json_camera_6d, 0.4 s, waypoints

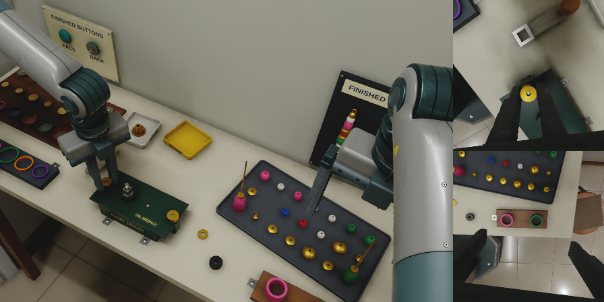R 191 118 617, -7 65 76, 83 46 -31, 128. L -269 67 924, -7 65 76, 77 -45 45, 23. Camera 822, 7 -65 -76
{"right": {"position": [0.191, 0.118, 0.617], "rotation": [0.551, -0.605, 0.575, 0.831, 0.458, -0.314], "gripper": 0.128}, "left": {"position": [-0.269, 0.067, 0.924], "rotation": [-0.633, -0.614, 0.471, 0.771, -0.445, 0.455], "gripper": 0.023}}

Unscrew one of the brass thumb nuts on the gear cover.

{"right": {"position": [0.191, 0.118, 0.617], "rotation": [0.551, -0.605, 0.575, 0.832, 0.458, -0.315], "gripper": 0.128}, "left": {"position": [-0.269, 0.068, 0.925], "rotation": [0.168, -0.738, 0.654, 0.983, 0.174, -0.055], "gripper": 0.038}}
